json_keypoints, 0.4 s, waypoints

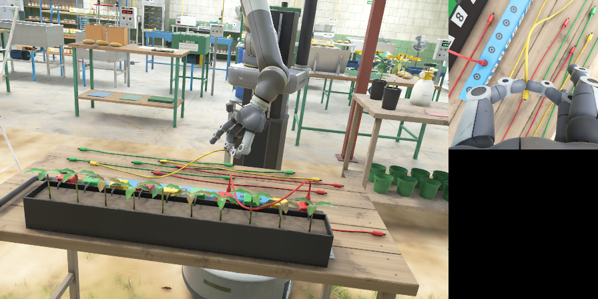R 540 102 131, 24 -34 -91, -71 -70 7, 0, tips 0 -8 157, 30 95 176, 0 16 159, -30 95 176. Base. Camera 1640 534 572, -87 -36 -34, -41 91 9
{"arm": {"points": [511.4, 143.0, 240.4, 547.0, 109.5, 130.4, 532.8, 95.5, 131.9], "thumb": [0.0, -7.6, 157.1], "index": [30.3, 95.2, 176.0], "middle": [0.0, 15.7, 159.0], "ring": [-30.3, 94.9, 176.1]}, "base": [0.0, 0.0, 0.000]}

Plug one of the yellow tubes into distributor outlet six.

{"arm": {"points": [533.3, 102.8, 230.4, 609.0, 63.6, 145.3, 598.5, 46.6, 146.2], "thumb": [0.0, -1.2, 153.4], "index": [30.3, 95.4, 175.8], "middle": [0.0, 4.5, 153.4], "ring": [-30.3, 94.9, 176.2]}, "base": [-0.1, 0.0, 0.000]}
